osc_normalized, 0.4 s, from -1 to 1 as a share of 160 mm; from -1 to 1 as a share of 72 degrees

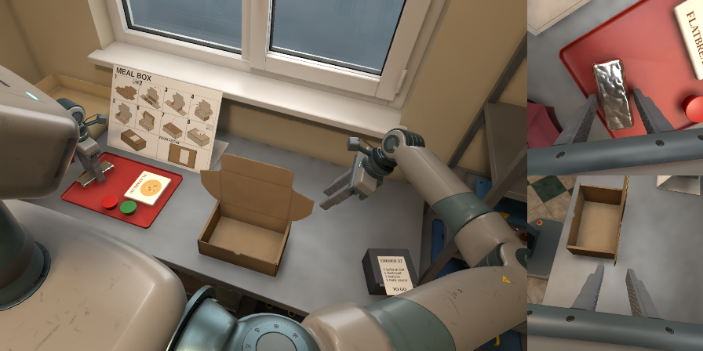R 636 -230 221, -4 48 -87, 100 4 -3, 40. L 598 553 27, 0 0 -100, -33 -95 0, 65. Base. Camera -12 -248 968, 65 20 -73, 35 -94 5

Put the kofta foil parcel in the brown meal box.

[0.000, 0.000, 0.000, 0.000, 0.000, 0.000, 0.38, 0.001, 0.000, -0.003, -0.001, 0.002, -0.001, 0.03, 0.000, 0.000, 0.000]
